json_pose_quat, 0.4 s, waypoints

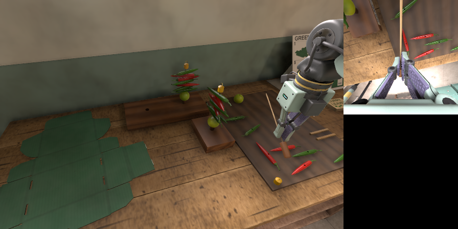R 607 -242 1016, 1 -1 -100, 16 -99 1, 2. Base. Camera 240 12 1357, 75 11 -65, 15 -99 0
{"arm": {"position": [0.607, -0.242, 1.016], "rotation": [0.003, 0.997, 0.082, 0.007], "gripper": 0.002}, "base": [0.000, 0.000, 0.000]}

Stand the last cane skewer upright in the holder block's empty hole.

{"arm": {"position": [0.606, -0.109, 1.094], "rotation": [-0.011, 0.982, 0.067, 0.174], "gripper": 0.000}}
